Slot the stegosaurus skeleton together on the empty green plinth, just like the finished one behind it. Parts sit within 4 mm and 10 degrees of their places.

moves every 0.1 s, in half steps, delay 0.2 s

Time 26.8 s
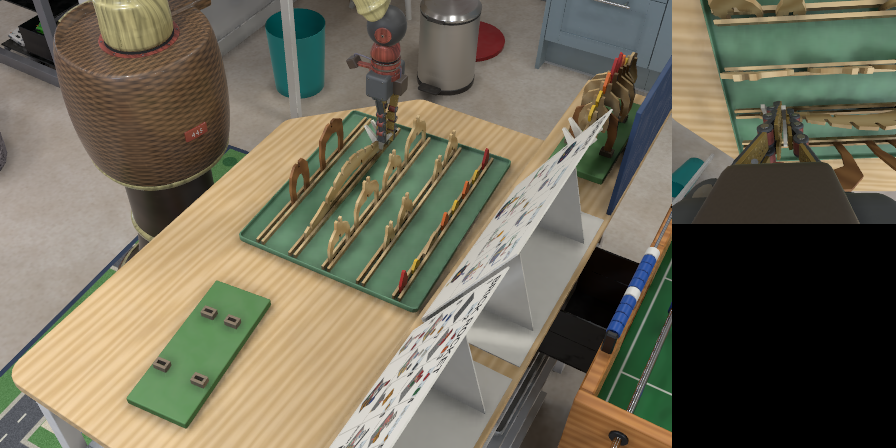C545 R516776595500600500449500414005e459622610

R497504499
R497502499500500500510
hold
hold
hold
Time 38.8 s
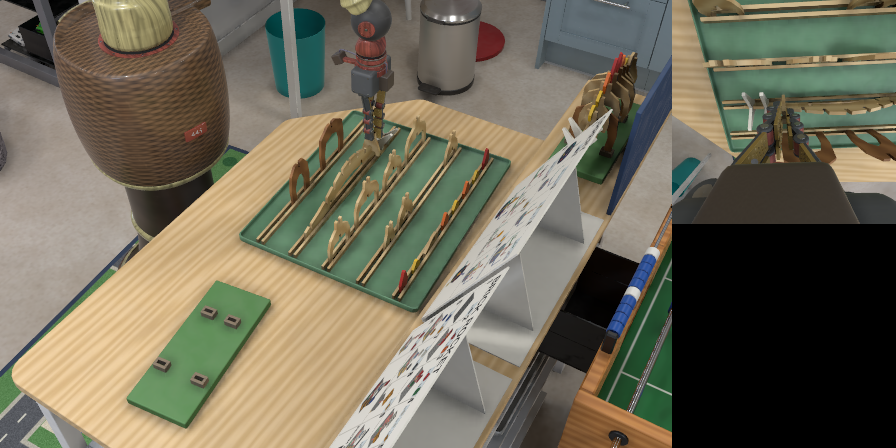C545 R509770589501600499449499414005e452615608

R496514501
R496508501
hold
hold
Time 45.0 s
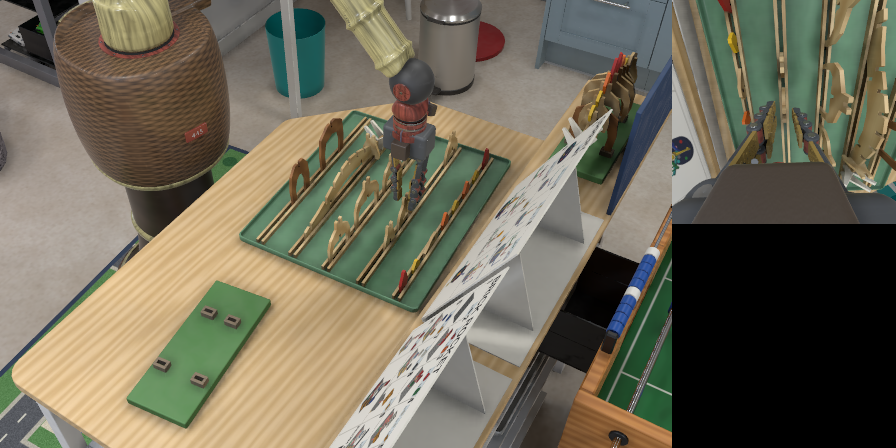C545 R524772538500600500414500551026e458634580

hold
hold
hold
hold
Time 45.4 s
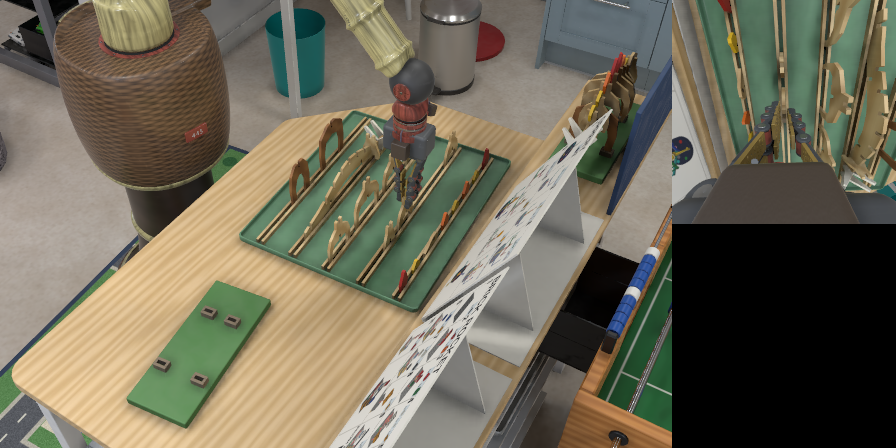C545 R524772538500600500414500551006e458634580

hold
hold
hold
hold
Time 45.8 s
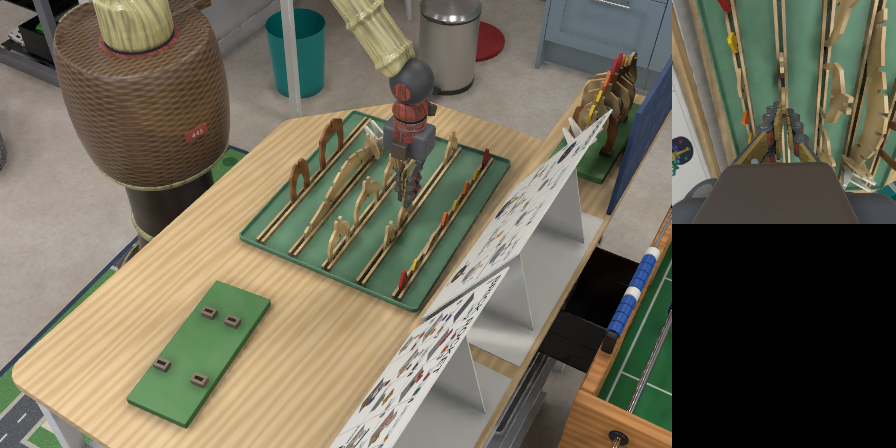C545 R524772538500600500414500551005e458634580

R497482499
R498460501500498500500
R496436505499492498500
R491426511500486500500
R488430518500476500500
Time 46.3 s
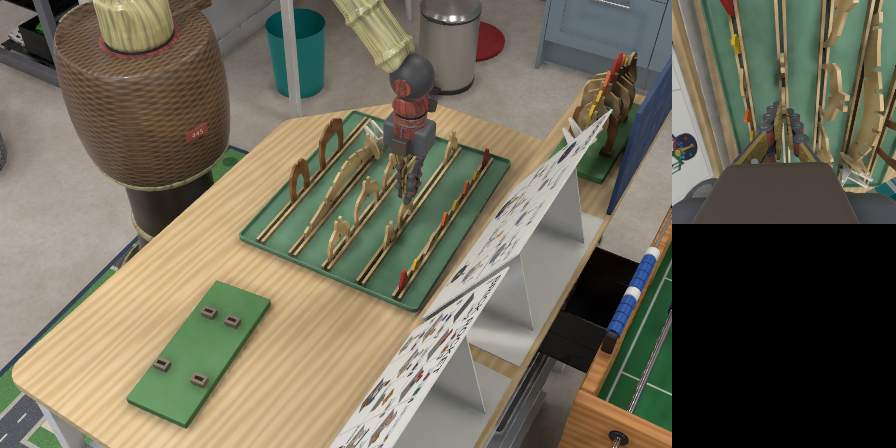C545 R525768538500600500414500551005e456631581

R487444523501468502500
R486458529501464502500
R483464531501462502500
R480468535502462499500
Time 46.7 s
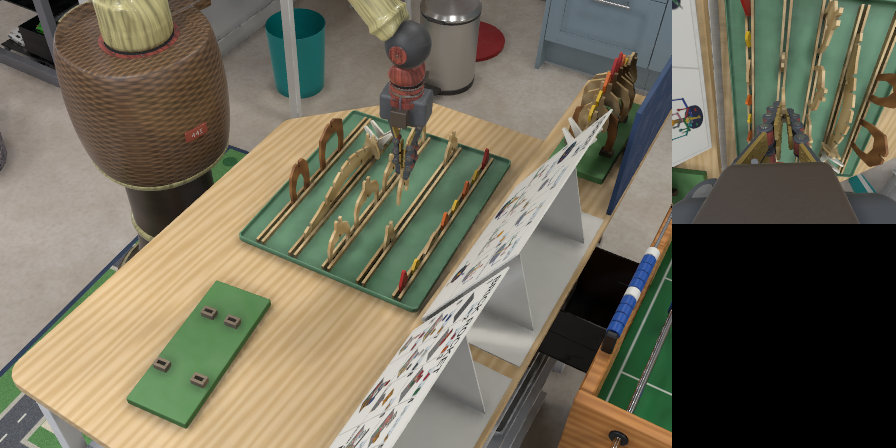C545 R523753542501600499407501536005e451620586

R480472538502462499500
R479478541501462502500
R479482541501464502500
R479486541500464500500
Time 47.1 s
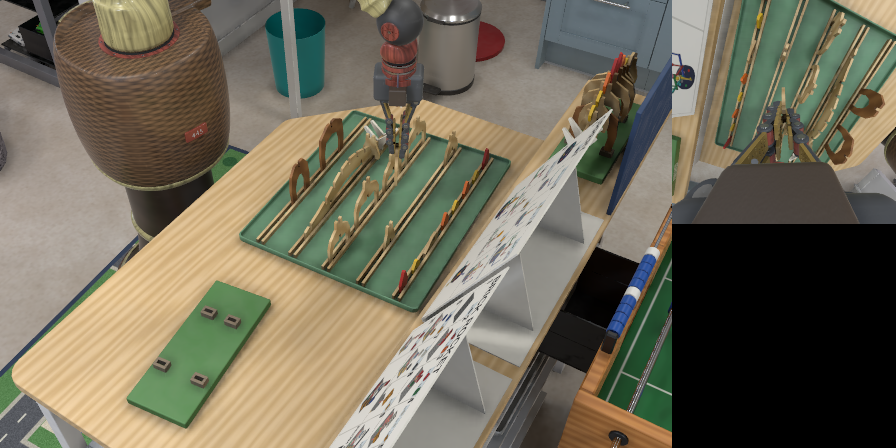C545 R519746549501600500400501508005e447613591

R478488542500462500500
R478492542500462500500
R478496542501464502500
R478500542501464502500
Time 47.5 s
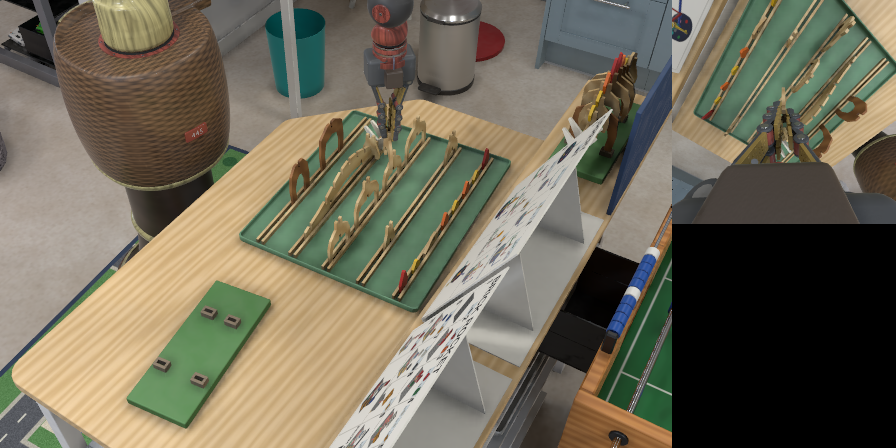C545 R515743558501600499402501480005e443607596

R479504541500462500500
R479508541502462499500
R478512542502462499500
R478516539500462500500
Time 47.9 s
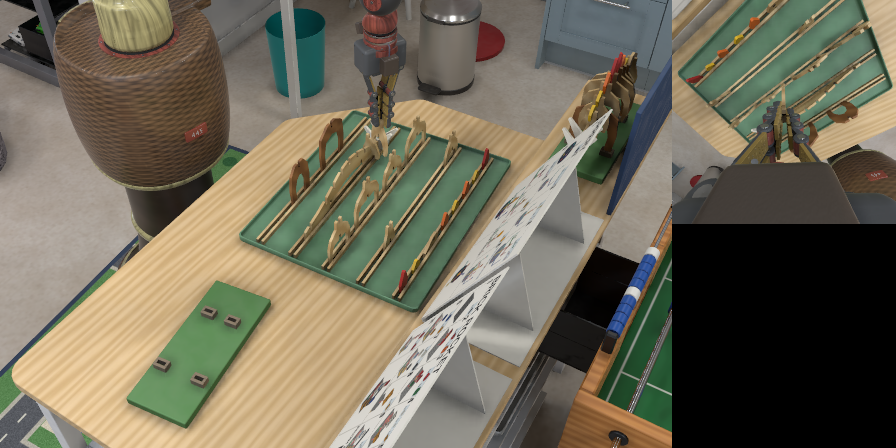C545 R511742567501600499411500454005e441604601

R482520537500464500500
R482528534501464502500
R481536532503464501500
R483546528502466499500
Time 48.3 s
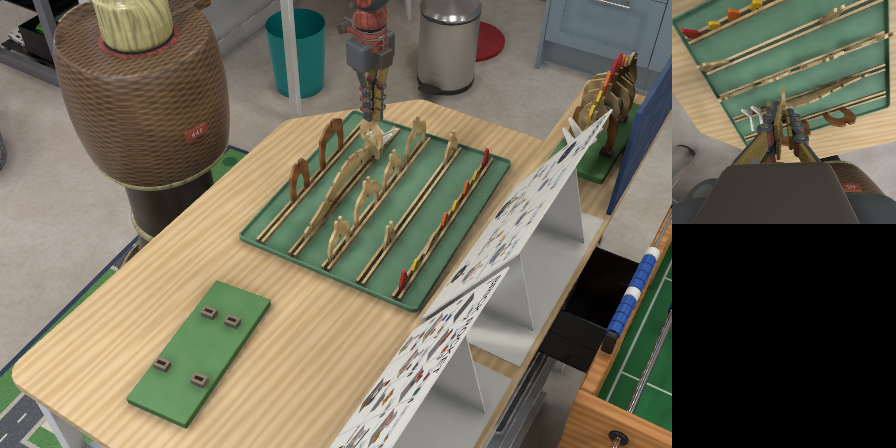C545 R507746575501600499428500431005e439602605

R487550523501472497500
R491548516499482498500
R495540506
R497522502500500500500
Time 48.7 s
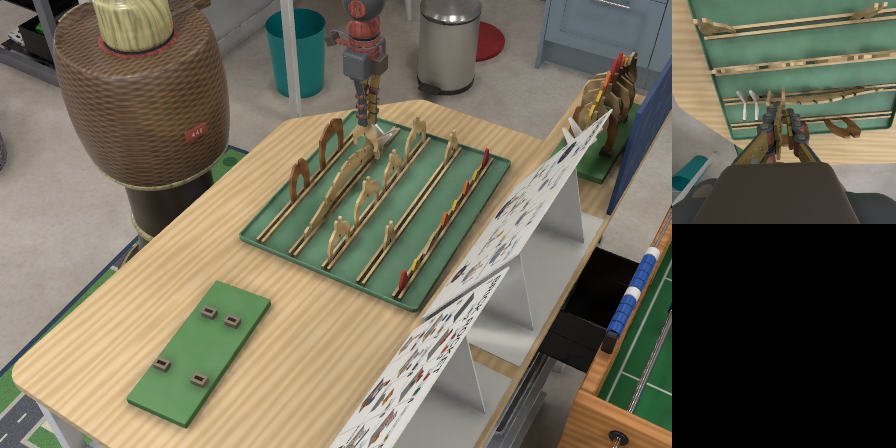C545 R505755581501600500447501415005e442606606

R496508501
R497500499
hold
hold
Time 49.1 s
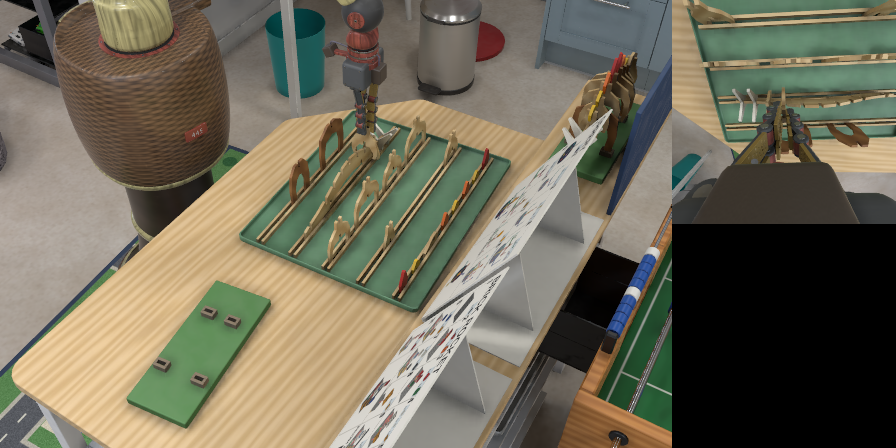C545 R504760582501600500449500414005e445608605

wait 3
R496502501
R496506501
R496510501
R497512499
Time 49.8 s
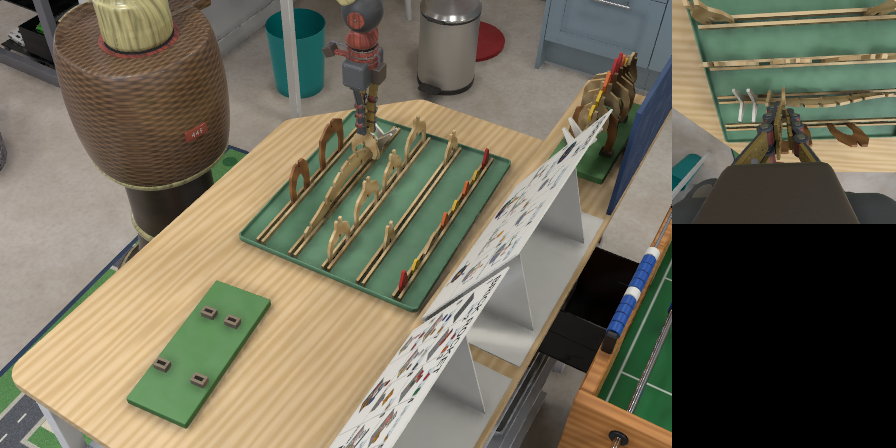C545 R504760582501600500449500414005e445608605

R497512499
R497512499
R497510499
R497510499
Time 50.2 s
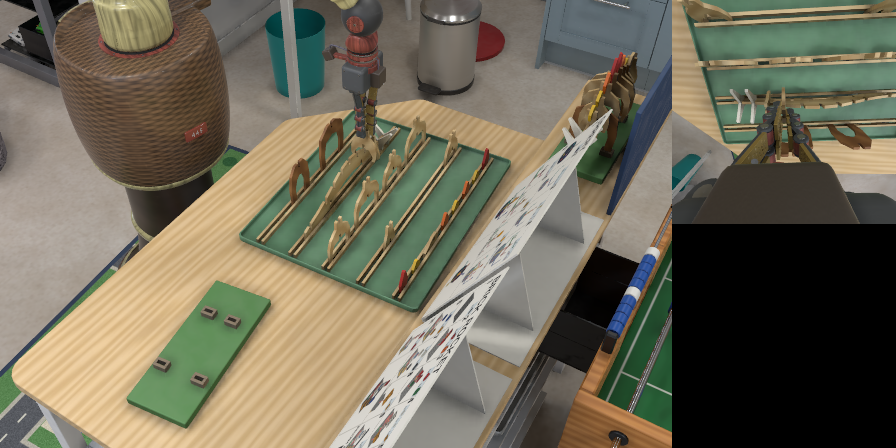C545 R504763582501600500449500414005e446610605

R497512499
R497514502
R497514502
R496512501
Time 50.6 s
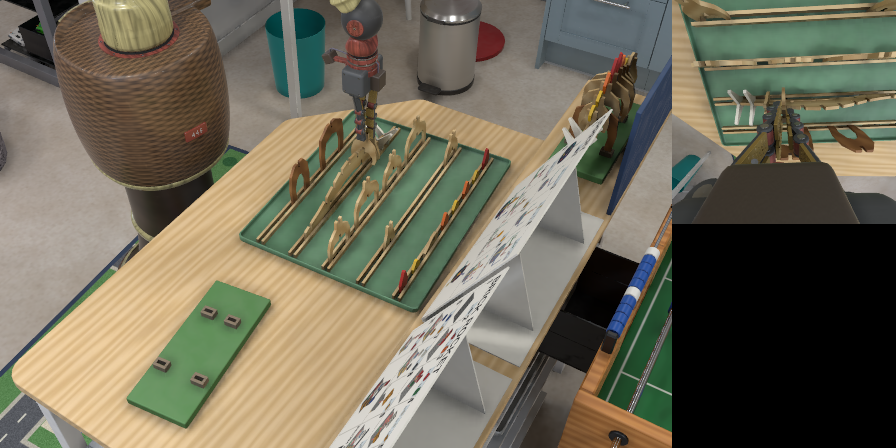C545 R504765582501600500449500414005e447611604

R496512501
R497514499
R497516499
R497514499
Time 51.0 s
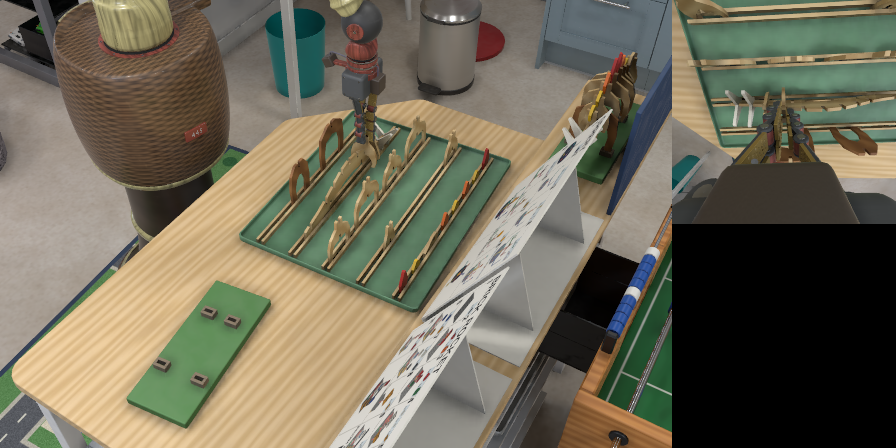C545 R504767582501600500449500414005e448612604

R496512501
hold
hold
R498504501
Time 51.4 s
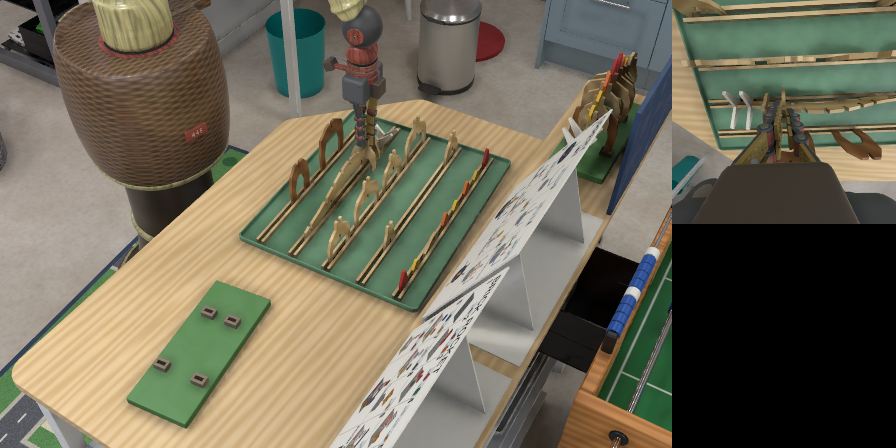C545 R504769582501600500449500414005e449614603

R498502501500500500510
hold
hold
R496500501
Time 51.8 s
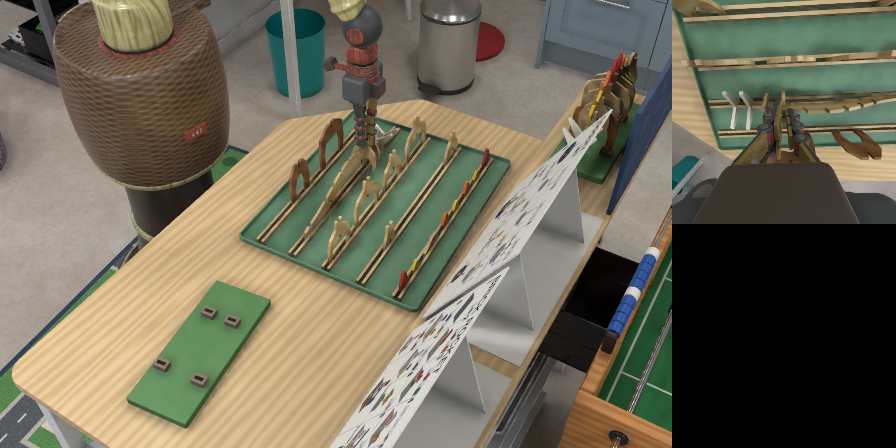C545 R504769582501600500449500414005e449614603

hold
R497500499
hold
hold
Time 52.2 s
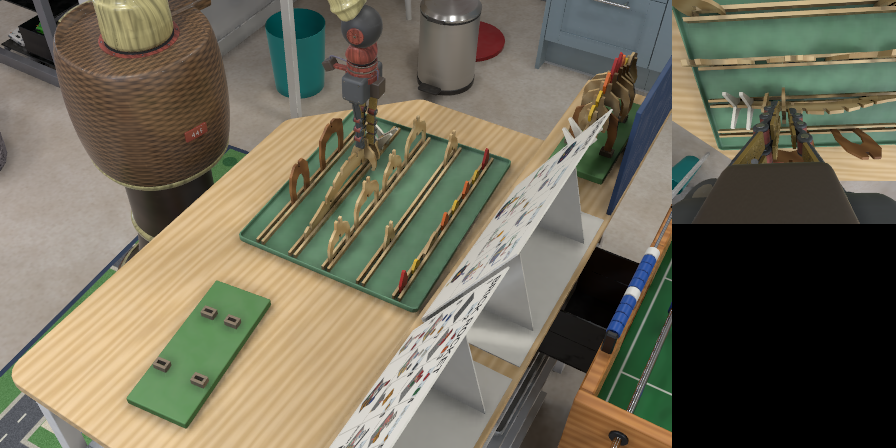C545 R504769582501600500449500414016e449614603

hold
R498484501
R498466501500498500500
R506456498500490500500
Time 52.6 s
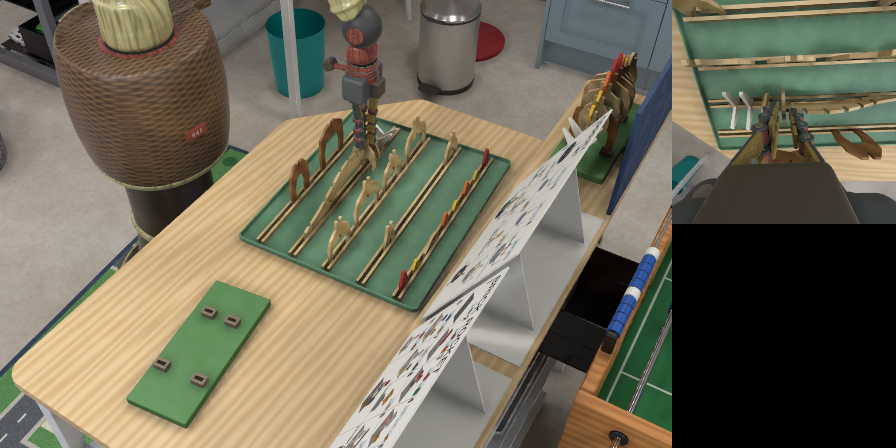C545 R504769582501600500449500414016e449614603

R517460496500480500500
R529474492500472500500
R533486492500468500510
R539494490500464500500
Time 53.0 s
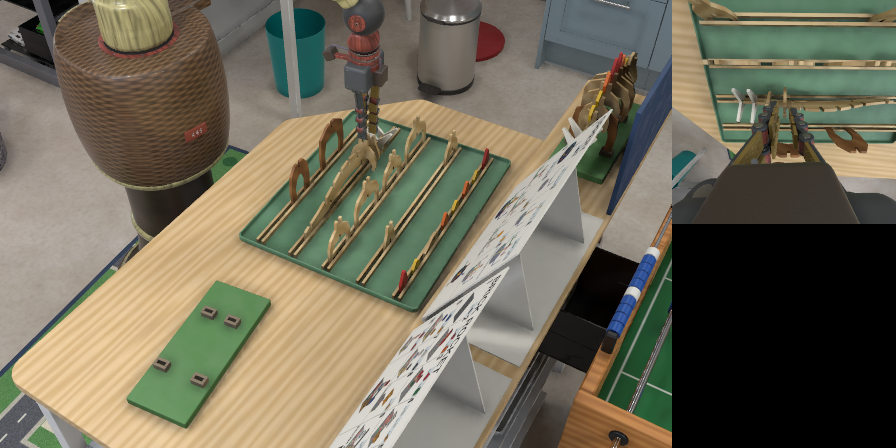C545 R506761582501600500455500410016e446609605

R544496490500464500500
R546500490500464500500
R549502491500464500500
R551504489499464498500
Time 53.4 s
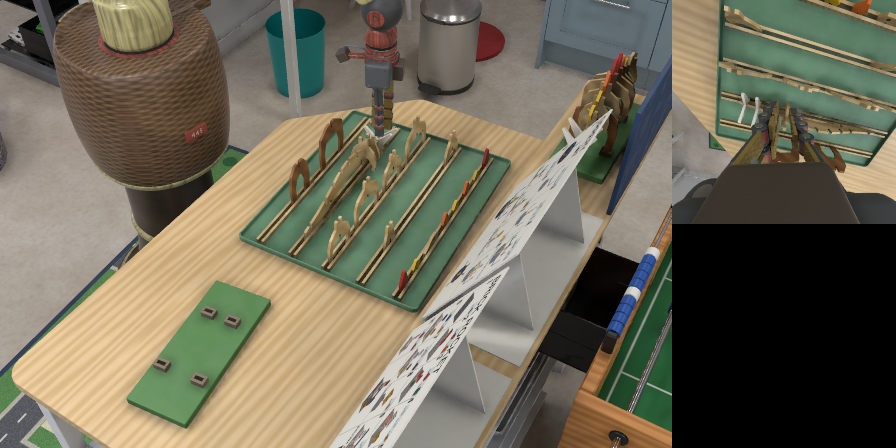C545 R514759580500600500480500402016e449612604

R551506489501464497500
R553506488501464497500
R554508487500464500500
R554512487500464500500
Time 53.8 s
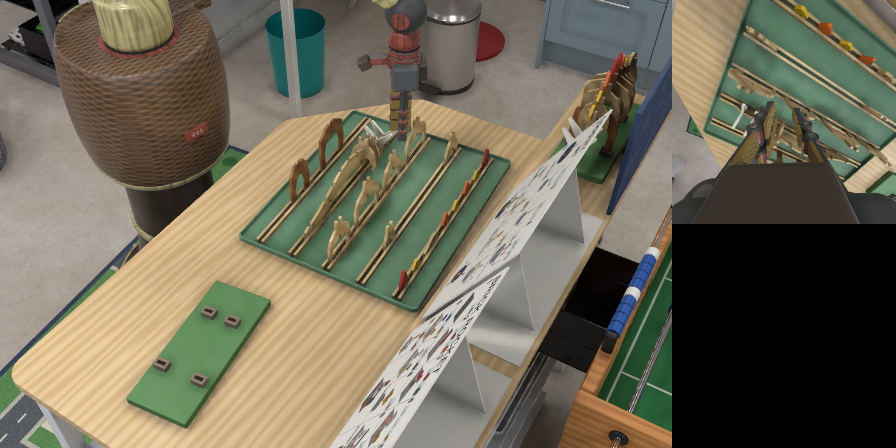C545 R526759578500600500507500400026e455617603

R554512487499464498500
R553514488499464498500
R553514488501466497500
R551516487501466497500
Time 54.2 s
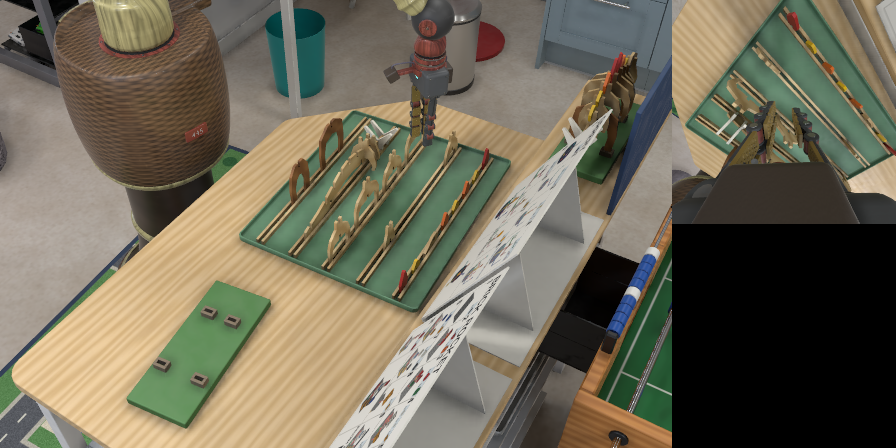C545 R538762575500600500533500406026e462625601

R551516487499464498500
R550518488499464498500
R549520491499464498500
R545522491499464498500
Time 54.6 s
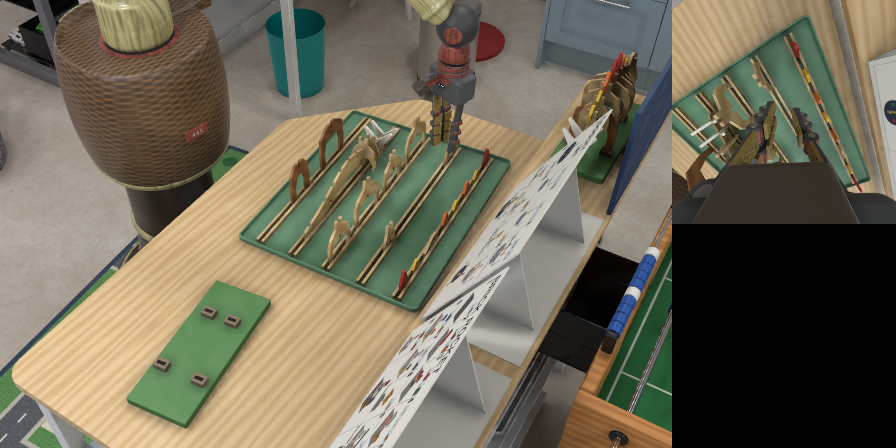C545 R550765572500600500557500418026e469635600

R542524491501464497500
R536524492501466497500
R529524492499470498500
R519524496499480498500
